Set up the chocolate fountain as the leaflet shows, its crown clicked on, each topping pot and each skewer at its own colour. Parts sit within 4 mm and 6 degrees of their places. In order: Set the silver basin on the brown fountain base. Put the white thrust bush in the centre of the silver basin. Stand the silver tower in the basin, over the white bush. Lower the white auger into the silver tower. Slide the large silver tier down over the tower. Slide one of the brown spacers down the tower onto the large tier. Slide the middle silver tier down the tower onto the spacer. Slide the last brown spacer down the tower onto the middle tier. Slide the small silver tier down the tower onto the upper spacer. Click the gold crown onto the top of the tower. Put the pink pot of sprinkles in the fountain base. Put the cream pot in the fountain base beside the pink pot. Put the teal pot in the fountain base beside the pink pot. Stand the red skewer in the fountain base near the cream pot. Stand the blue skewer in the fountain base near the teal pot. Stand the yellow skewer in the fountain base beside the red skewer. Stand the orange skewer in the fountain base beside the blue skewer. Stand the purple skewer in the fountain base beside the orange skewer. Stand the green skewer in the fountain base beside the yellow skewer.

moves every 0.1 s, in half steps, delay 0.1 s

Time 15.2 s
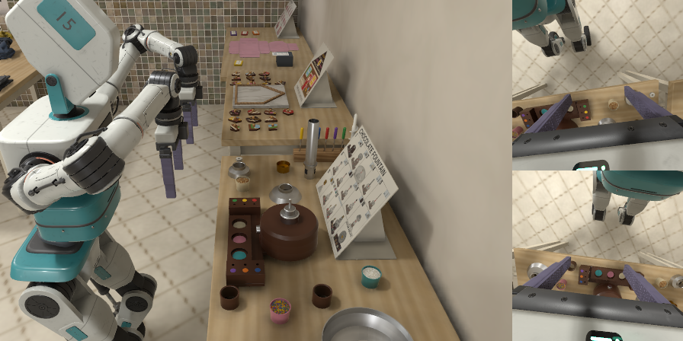C530 R453645488500600500498500600128e433590416 L451655580500600500498500600128e400588635

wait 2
L500498506500496500500
L502498513501490499500
L505496521501482496500
L506494528501476496500e478500509
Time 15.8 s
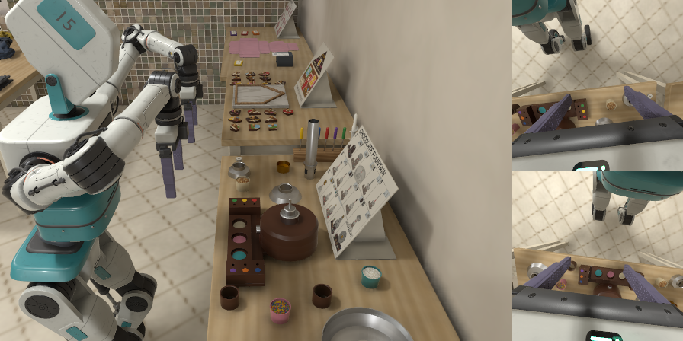C530 R453645488500600500498500600128e433590416 L452654583502600501490500600128e399588636

L505492535500470494500e472500509
L505492541500462494500e468506514
L506492549498456493500e466510515
L504492554500452492500e462512517
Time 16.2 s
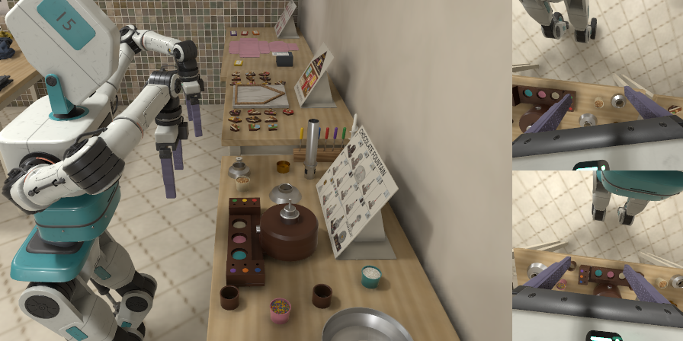C530 R453645488500600500498500600128e433590416 L453652592506600501463502593128e392590639

L502492557497448492500e459514517
L499494559496444493500e458520518
L498498561494440492500e458526518
L497504558491436492500e461532518
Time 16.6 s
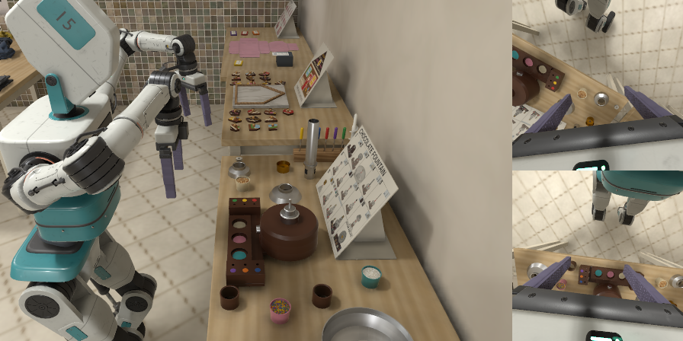C530 R453645488500600500498500600128e433590416 L453651605512599500427509568128e382595644

L496506557490434493500e464536518
L494512553489434495500e468540516
L496518545484434496500e471544516
L498522537483434498500e479550516
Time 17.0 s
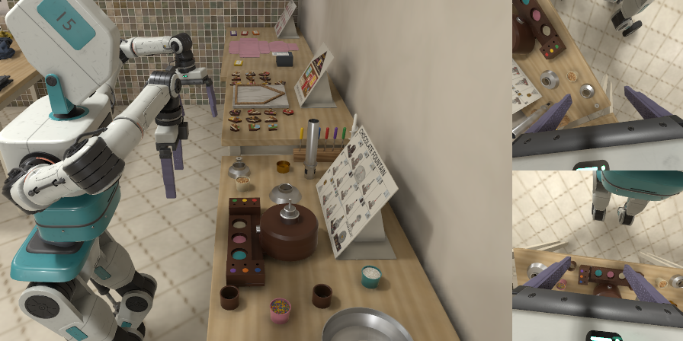C530 R453645488500600500498500600128e433590416 L453654617517598497404517522128e374605648

L501524531483436498500e485550513
L505528524483438500500e492550512
L509530514482440502500e502550510
L513532504482442502500e512552508
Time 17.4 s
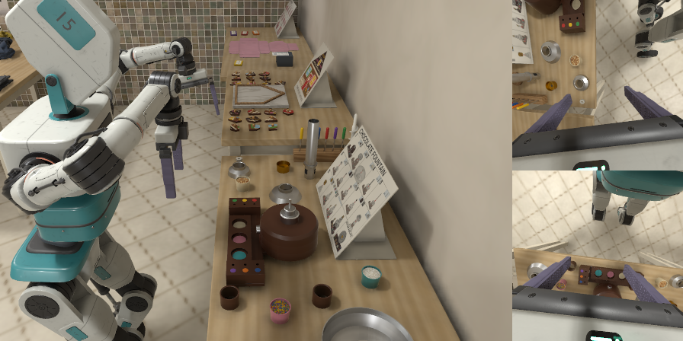C530 R453645488500600500498500600128e433590416 L454660622520598491406517471128e373616651

L518530495483446503500e520552508
L522530488485450505500e528544505
L525526482486452506500e533544500
L528522479487454505500e538536500
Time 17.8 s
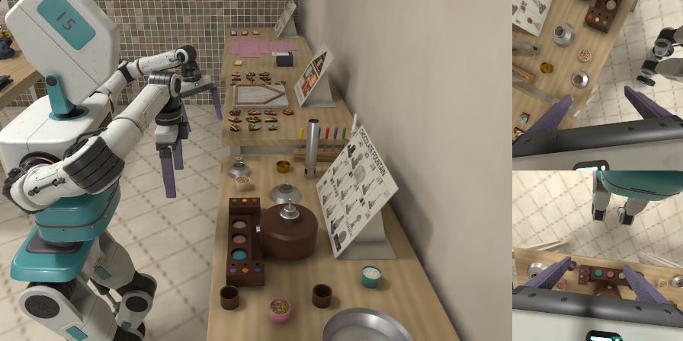C530 R453645488500600500498500600128e433590416 L459666619521597487424508435128e379627652

Re500496500 L532516475490458505500e541526497
L532512472493460504500e544520497
L533508471494462503500e547514494
L532504472496466504500e544508494
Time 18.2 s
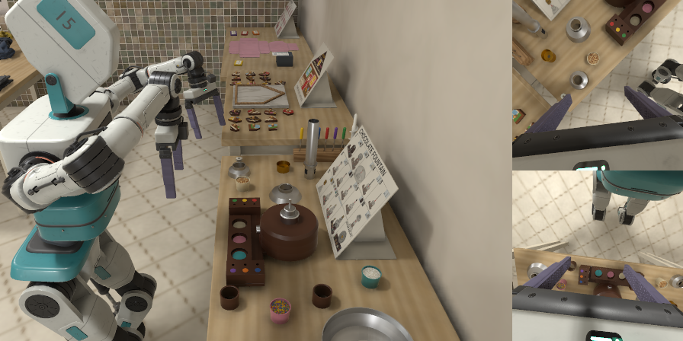C530 R453645488500600500498500600128e433590416 L466669613521597488448501415128e388632651

L529500475497468503500e539502493
L528498477500472500500e538496492
L525496479503474500500e535492492
L522494482503476500500e534492491
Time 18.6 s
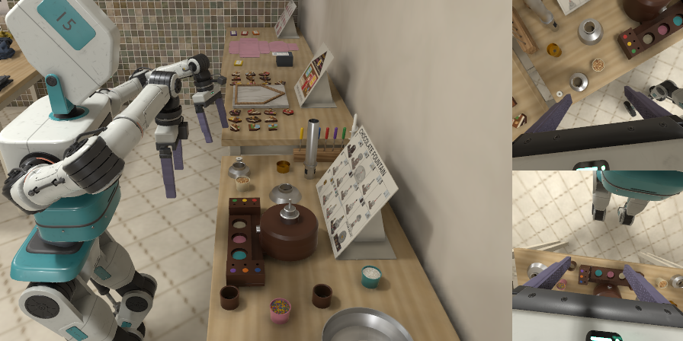C530 R453645488500600500498500600128e433590416 L472669608522597493469500405128e397632649

L521492487501480499500e527492492
L518492487503482497500e522490494
L515492490503486497500e520490494
L513494493501490499500e515492495
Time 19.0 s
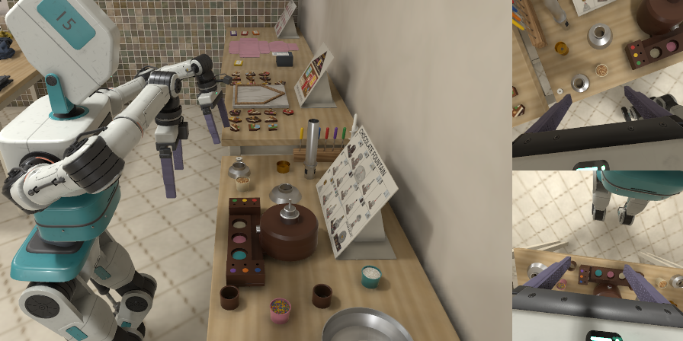C530 R453645488500600500498500600128e433590416 L476667605524597498483502402128e403630647

L508496497501492499500e511492497
L506496497501494499500
hold
hold
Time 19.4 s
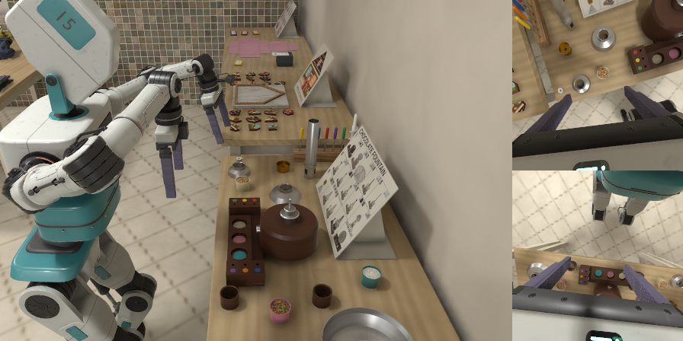C530 R453645488500600500498500600128e433590416 L477667604524597500487503401128e405629646

hold
B503500500
B513500500
B526500500
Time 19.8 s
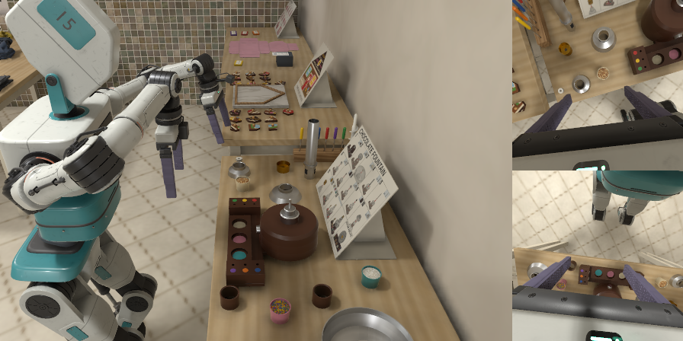C530 R454645488500600500498500600128e435590416 L479666605525597500487503401128e407629646

B539500500
B550500500
B556500499
B559500499
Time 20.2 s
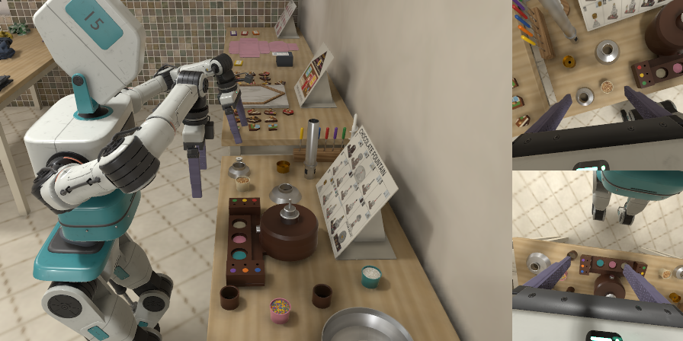C530 R476645488500600500498500600128e456590417 L500666605525597500487503401128e428629647

B558500500
B554500500
B547500500
B538500500
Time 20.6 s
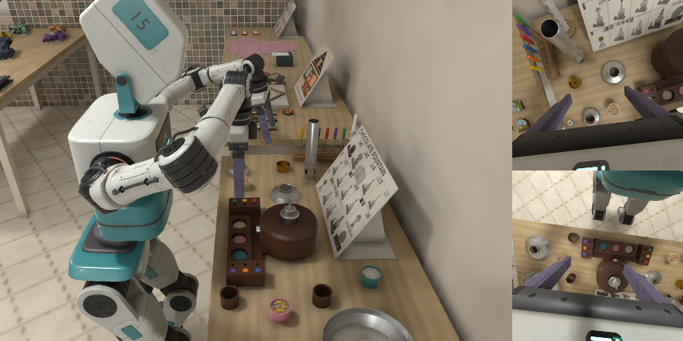C530 R501645488500600500498500600128e480590417 L525667605524597500487503401128e452629647

B526500500
B512500500
hold
hold
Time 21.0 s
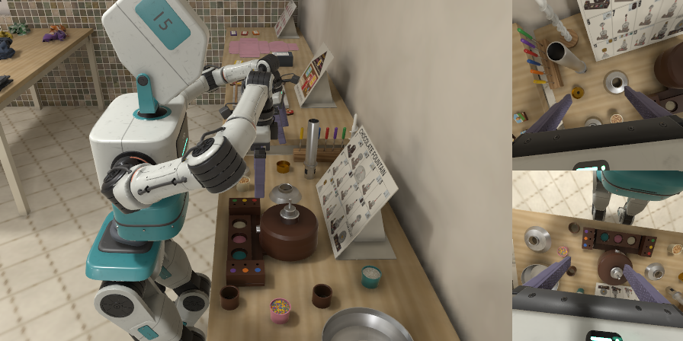C530 R508645489500600500498500600128e488590417 L532667605524597500487503401128e459629647

hold
hold
hold
hold
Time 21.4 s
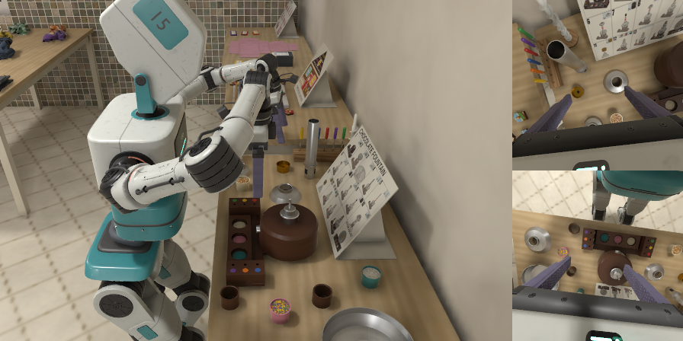C530 R507645489500600500498500600128e487590417 L532666605524597500487503401128e459629647

R504502493501506499467
R511506483501512499500
R520512470503520497500
R527516460504528496500
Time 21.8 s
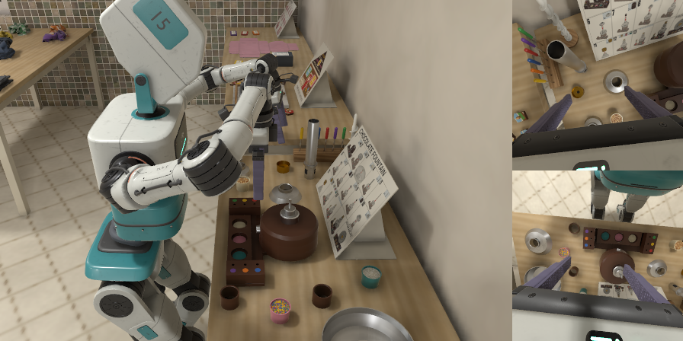C530 R510647485501600501508499600105e486592413 L532667605524597500487503401128e459629647

R530516454507534496500
R531516452507536496500
R533516451506534497500
R533514451506534497500
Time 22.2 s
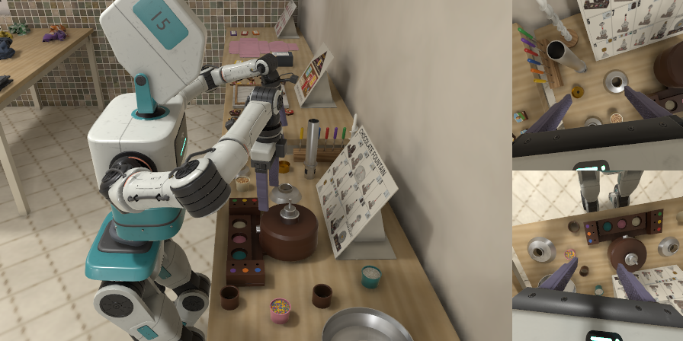C530 R516650474505600505533493594095e481597404 L532666605524597500487503401128e459629647

R533514451507534496500e471516464
R531516452507534496500
R531516452507534496500
R534516452508536497500
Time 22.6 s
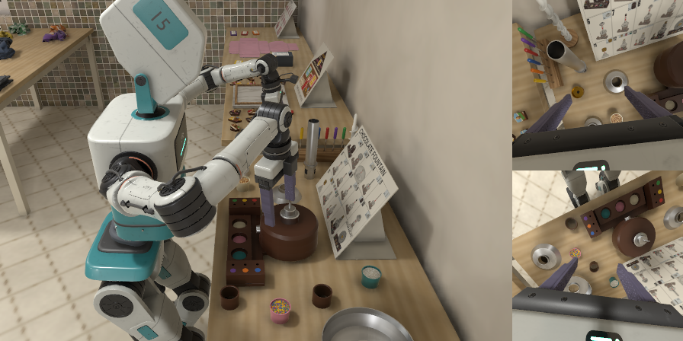C530 R524654463510599509557487581095e475601396 L532666605524597500487503401128e459629647

R533518454510536498500
R533520454507534498500
R533518454507534498500
R534518455510534498500
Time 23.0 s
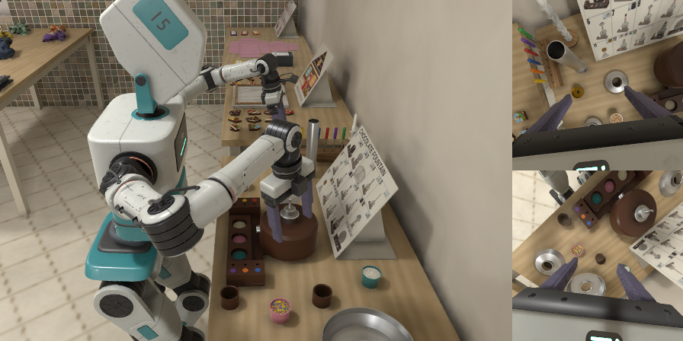C530 R531658453514598513577481561095e470607391 L532667605524597500487503401128e459629647

R534520455510534498500
R534522455511534500500
R533522457511534500500e481514485
R533524457511532500500e484514488
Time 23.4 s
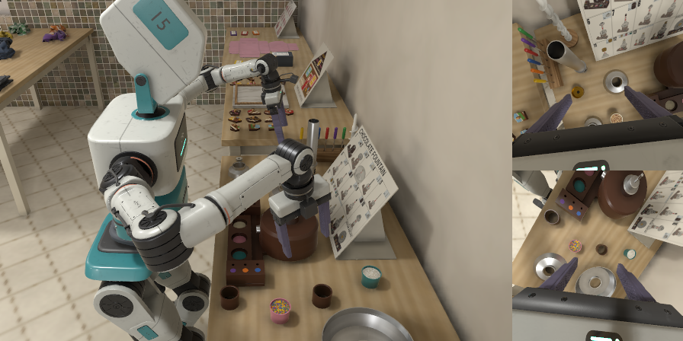C530 R538663443518597517590477537095e466611388 L532666605524597500487503401128e459628647

R533524457511532500500e486514489
R533526457511534500500
R533526457511534500500
R533526459513534501500
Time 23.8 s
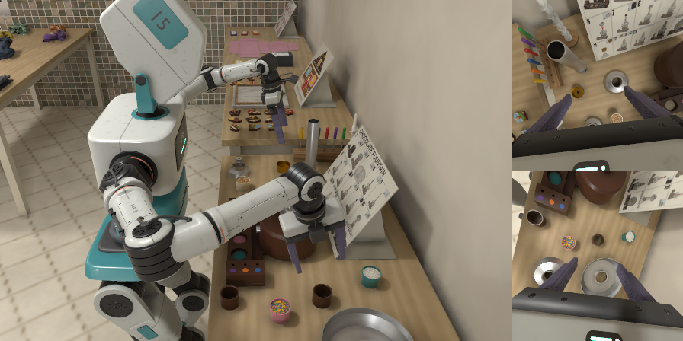C530 R546668433523595521596475511095e464614385 L532666605524597500487503401128e459629647

R533528459513534501500
R531530461513532501500
R531530461514532502500
R533530462514532502500
